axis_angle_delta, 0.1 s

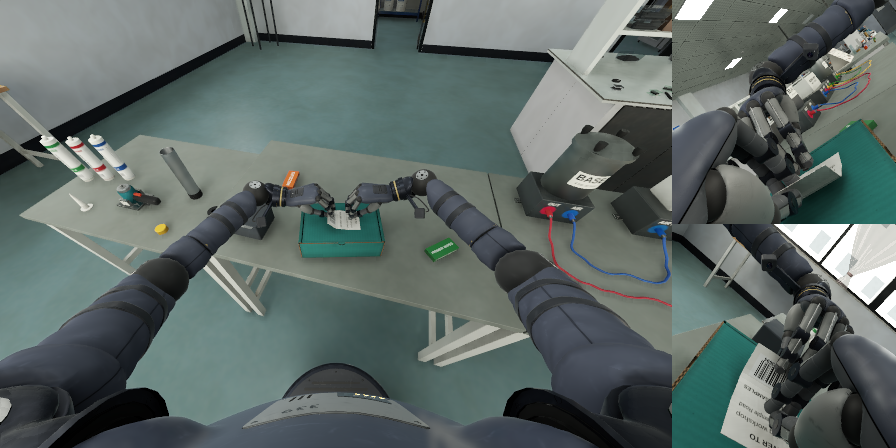R 581 -52 113, -1 50 -87, -1 87 50, 0, tips 14 43 123, 22 51 125, 4 53 125, -13 51 122, -28 53 110. L 582 21 120, 1 -67 -74, -1 74 -67, 0, tips 15 -40 123, 21 -51 125, 4 -52 124, -12 -47 121, -27 -50 110. Base. Head 0 52. Camera 126 0 642, 62 0 -78, 0 -100 0

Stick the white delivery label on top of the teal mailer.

right position: 0.0 0.2 -1.3; rotation: 0.46 -0.55 -0.70 0.2; thumb: 0.1 0.1 0.0; index: 0.0 -0.1 -0.1; middle: 0.0 0.0 0.0; ring: 0.0 0.0 0.0; little: 0.0 0.0 0.0
left position: -0.1 0.7 -1.2; rotation: 0.86 0.23 -0.45 0.1; thumb: 0.2 -0.8 -0.3; index: 0.0 0.4 -0.1; middle: 0.0 0.1 0.0; ring: 0.0 -0.1 0.0; little: 0.0 0.0 0.0
head: 0.0 -0.2
